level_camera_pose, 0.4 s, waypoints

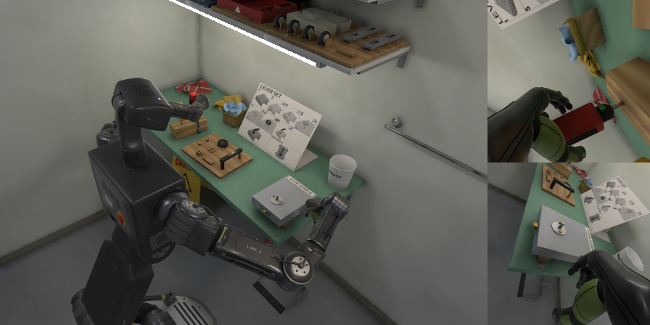R 291 1026 931, 1 100 1, -25 -1 97, 40, tips 15 9 125, 15 85 125, 6 44 74, -10 40 66, -21 39 59. L -218 975 1694, -56 26 79, -81 1 -58, 65, tips 15 -7 125, 24 -87 126, 6 -87 125, -10 -40 66, -22 -39 59. Base. Camera 1147, 2 63 78, 100 -4 0
R573756483501600501475499597040t500500500i500500500m500500500r500500500l500500500 L446744673444526579419501442065t500500500i500500500m500500500r500500500l500500500 B500500500

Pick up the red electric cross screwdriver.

R573756483501600501475499597041 L446744674444526579419501442038t500485500i500514500m500514500r500499499l501500499
